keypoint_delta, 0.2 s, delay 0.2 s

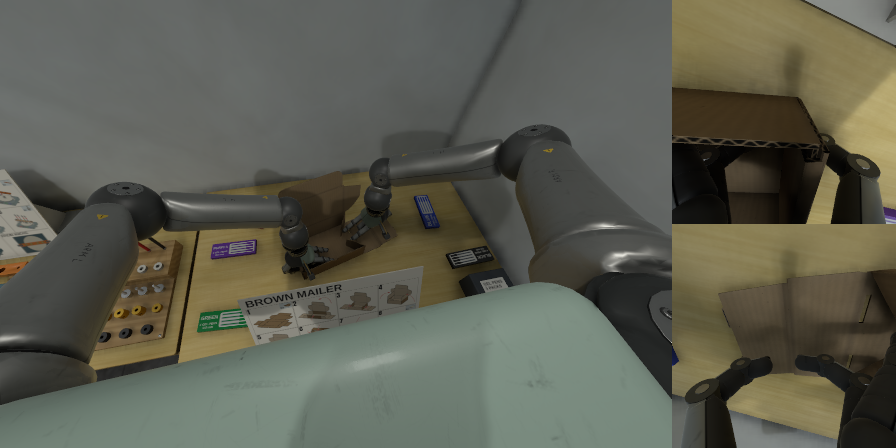R 140 715 444, 10 97 22, -90 18 -40, 23, tips 0 -21 129, 23 107 125, 0 19 131, -23 108 124. L -117 753 288, -2 100 -1, -90 -3 -43, 19, tips 0 19 129, 23 -103 129, 0 -18 131, -23 -102 130. Base. Head -12 58. Camera 1537, 0 85 53, 100 0 0

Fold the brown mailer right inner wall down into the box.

R534494522481512481468500473t500497500i500497503m500503500r500496504 L502507501509500504482500491t500491494i500501501m500496506r500502501 B500500500
